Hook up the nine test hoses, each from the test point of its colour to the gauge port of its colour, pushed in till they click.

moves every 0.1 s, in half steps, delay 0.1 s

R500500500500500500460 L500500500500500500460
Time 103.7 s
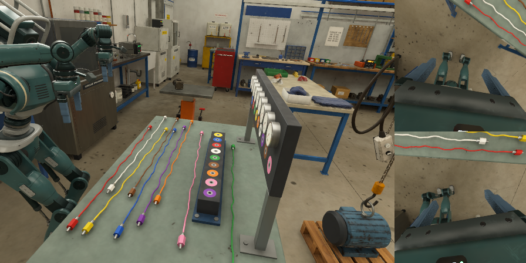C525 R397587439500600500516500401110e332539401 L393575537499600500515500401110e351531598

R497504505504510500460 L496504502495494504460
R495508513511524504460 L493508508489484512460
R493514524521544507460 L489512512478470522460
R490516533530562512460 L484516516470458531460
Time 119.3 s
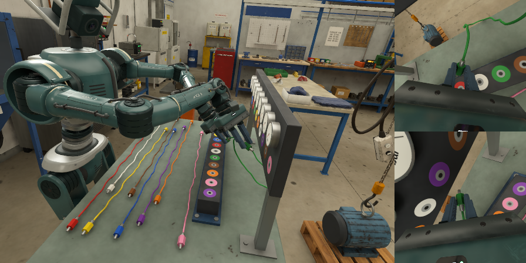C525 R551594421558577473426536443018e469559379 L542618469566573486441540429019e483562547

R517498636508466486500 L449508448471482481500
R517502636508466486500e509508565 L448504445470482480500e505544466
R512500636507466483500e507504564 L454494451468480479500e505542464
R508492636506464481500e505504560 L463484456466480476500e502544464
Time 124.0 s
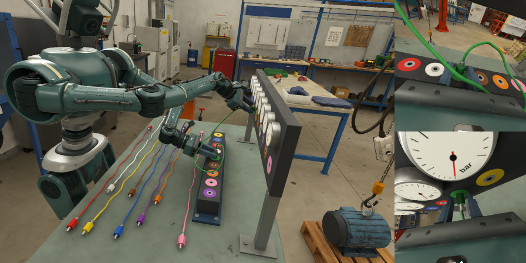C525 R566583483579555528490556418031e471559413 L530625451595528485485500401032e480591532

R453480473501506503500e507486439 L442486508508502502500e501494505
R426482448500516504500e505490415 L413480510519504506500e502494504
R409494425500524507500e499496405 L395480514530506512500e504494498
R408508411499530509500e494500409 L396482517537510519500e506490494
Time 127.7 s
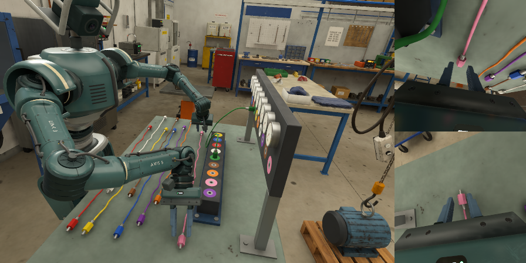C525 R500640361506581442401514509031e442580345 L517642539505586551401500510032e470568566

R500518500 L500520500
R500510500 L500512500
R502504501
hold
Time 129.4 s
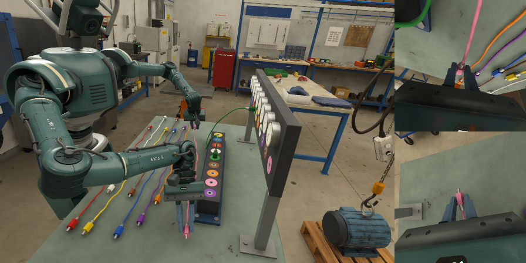C525 R506630361513582444401512495019e443574343 L503630532510590543401511501019e464563573

R534448501501472503500 L445422411476484482500
R530454501499474502500 L467424396476484482500
R526458503499476502500 L485428385475486483500
R524462507501478503500 L498432379475488483500
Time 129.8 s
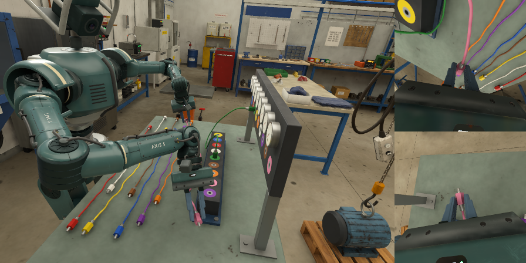C525 R512620362522582447404510476019e443569342 L495614511519594528404524486019e469560569

R520466505501478503500e501488498 L506438377477490484500e562474427
R518468505499480502500e500480496 L510444374477490484500e563456418
R518470505499480502500 L512452371477490484500e555460412
R518470508499480502500 L511460368477490484500e549474406
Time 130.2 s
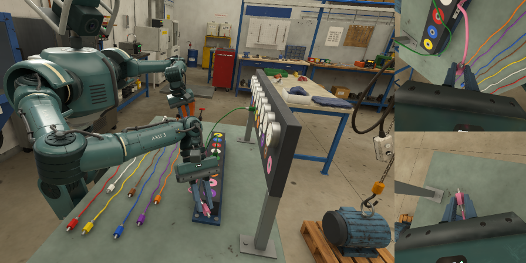C525 R516614363527582451408508463019e443566342 L496603488527595516408531476019e478555557

R518470508499478502500 L508470366477490484500
R517472510499478502500 L504480364477488484500
R516472512499478502500 L501492362474488485500
R516472512499476502500 L497502365474486485500
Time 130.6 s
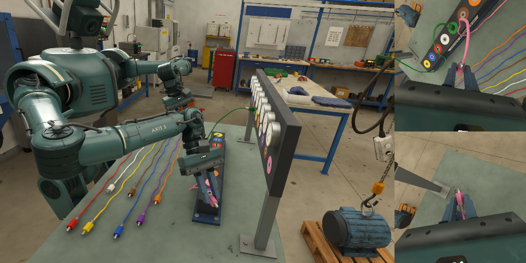C525 R519608365533583455414507449019e443563342 L498597459537593503414536462019e488551535

R518470513500474500500 L496512366475484483500
R517470514499474502500 L495520364473482482500
R519470515499470502500 L502526372469480482500
R524464518497466501500 L513532385465474480500e489530415
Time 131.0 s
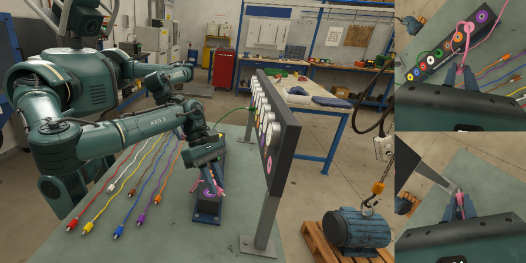C525 R524601368542583463428505431019e443560341 L497601427550586490426536443019e490556505

R526462519497464501500 L531530414464470479500e488530440
R526464519497464501500 L547524446464468479500e492532470
R525466517497464501500 L558522475464466479500e496544495
R523466516496464500500 L568520493464464479500
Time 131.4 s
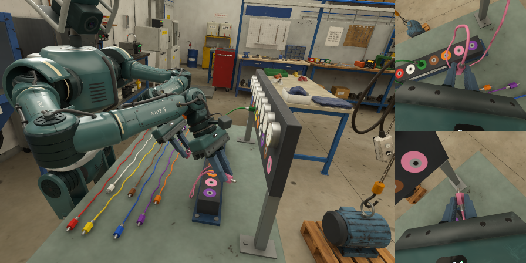C525 R528594372549583472446503416019e443557341 L503606414563576483444529422019e488560496

R523464513496464500500 L570518499465464480500
R521466512497464498500 L567522495465466480500
R522472510498468499500 L557526489468468479500
R523478508498472499500 L545528486473474482500
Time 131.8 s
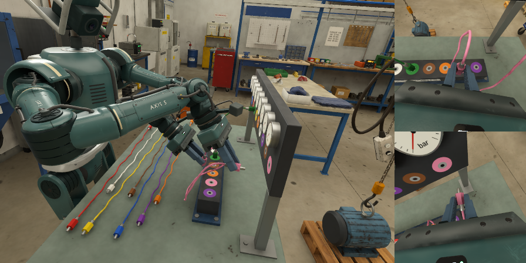C525 R534586375555582485472501404019e443555341 L519611412579559484473510404019e486572495

R525484505498478499500 L530530487480480486500
R525490501498484499500 L518530492484486491500
R519494499498490499500 L507522495491492495500
L503510499497496498500
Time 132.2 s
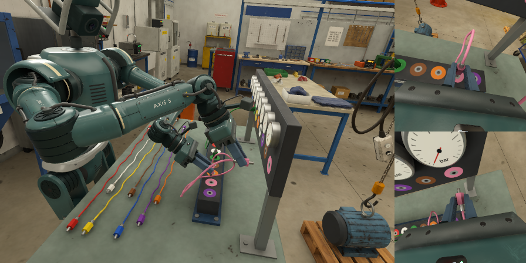C525 R538584375557582491484500401019e444554342 L523616410584552487484500401019e484577492

R502500501500500500500 L500502500
R500500500
hold
hold
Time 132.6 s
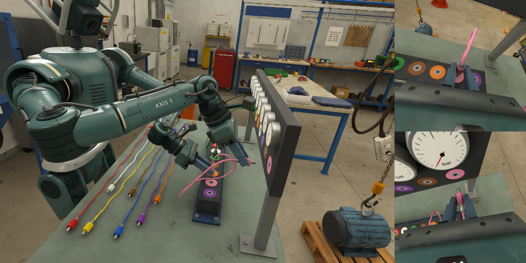C525 R539584375557582491485500401019e445554342 L523617410585552487485500401019e484578491

hold
hold
hold
hold
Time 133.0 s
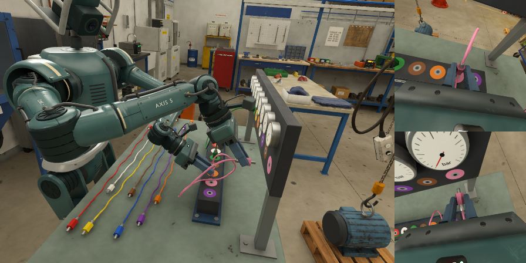C525 R539584375557582491485500401019e445554342 L523617410585552487485500401019e484578491

hold
hold
hold
hold
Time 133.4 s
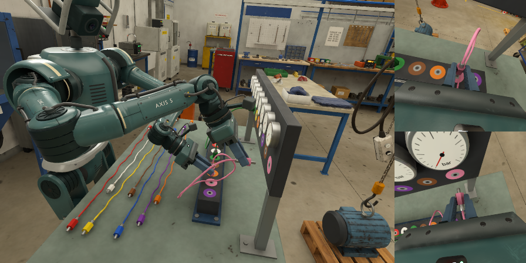C525 R539584375557582491485500401019e445554342 L523617410585552487485500401019e484578491

hold
hold
hold
hold
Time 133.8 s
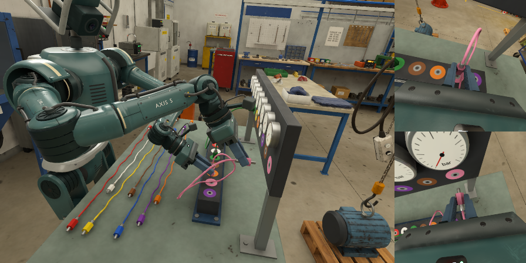C525 R539584375557582491485500401019e445554342 L523617410585552487485500401019e484578491

hold
hold
hold
hold
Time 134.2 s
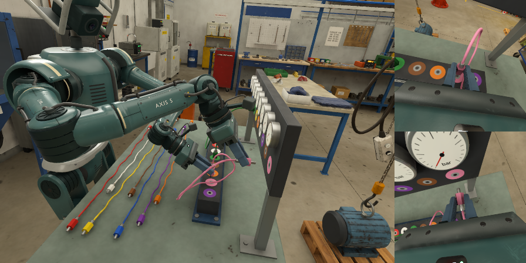C525 R539584375557582491485500401019e445554342 L523617410585552487485500401019e484578491

hold
hold
hold
hold
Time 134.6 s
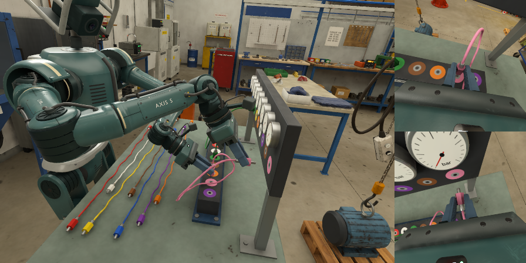C525 R539584375557582491485500401019e445554342 L523617410585552487485500401019e484578491

hold
hold
hold
hold
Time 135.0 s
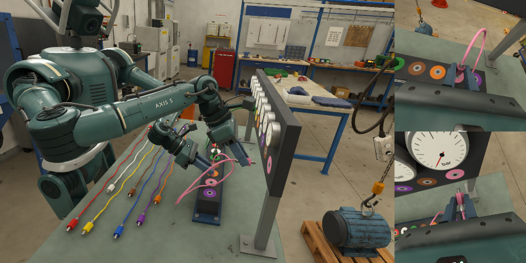C525 R539584375557582491485500401019e445554342 L523617410585552487485500401019e484578491

R510502499499498502500 L504506498501500498500
R522502499 L506512497
R532502497e518492517 L504516498e499500497
R535500495500498500500 L500518500
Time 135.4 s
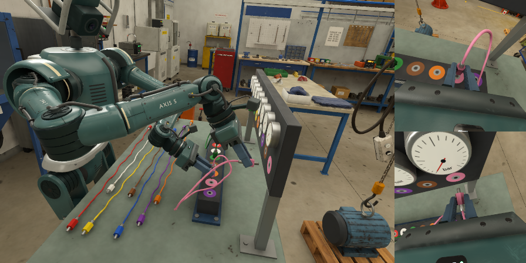C525 R542584375556582492486499401019e446554344 L524618410585551488485500401019e483578491

R528498495 L500516500
R520500498 L500516500
R515500497 L500514500
R517500498 L500518500
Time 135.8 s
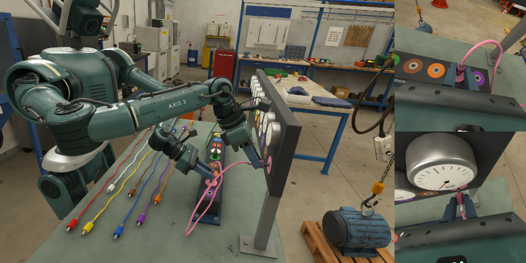C525 R548584374556582492487499401019e450553347 L524622410585551488485500401019e483579490

R523500497499500497500 L502528501499500502500
R531502495499500495500 L503542499500500507500
R533502494500500493500 L504552500502500513500
R536502493501500491500 L504558500503502515500
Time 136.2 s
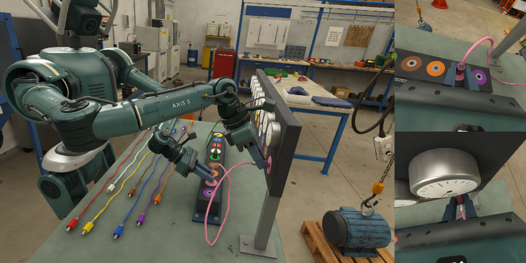C525 R550584374556582492487499401018e452553349 L524624410586550488486500401019e482581490

R536504493 L504560500
hold
L503548499502500513500
hold
hold
